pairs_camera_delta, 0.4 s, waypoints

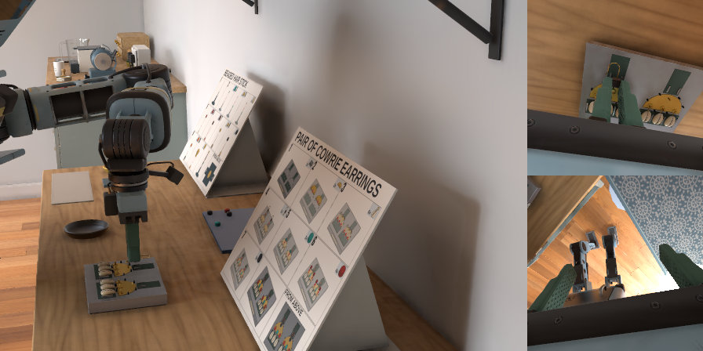R -454 19 1045, 2 97 26, -25 25 -94, 110. L -232 138 1367, 2 97 26, 25 24 -94, 10. Base. Camera 530, -2 -97 -26

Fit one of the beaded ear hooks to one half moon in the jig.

R: position x=+0 y=+0 z=+0 | L: position x=+0 y=+5 z=+1 rotation rx=+0.3 ry=-0.1 rz=-0.1 grip=-3 | base forward=+0 left=+0 turn_left=+0.0
